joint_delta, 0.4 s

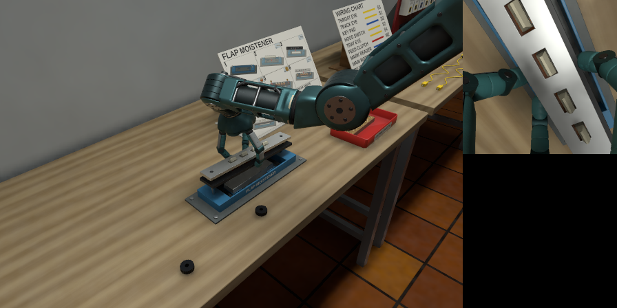R joints -29 33 58 -45 -88 -104, 537 149 74, -4 -14 -99, -66 75 -8, 47, tips 0 -21 147, 43 25 153, -21 12 149. Torso joints 815. Base. Camera -81 563 590, 71 -43 -56, -54 -84 -5

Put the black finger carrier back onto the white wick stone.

R504499499506505493485t500506497i461481486m521495490 B500500500
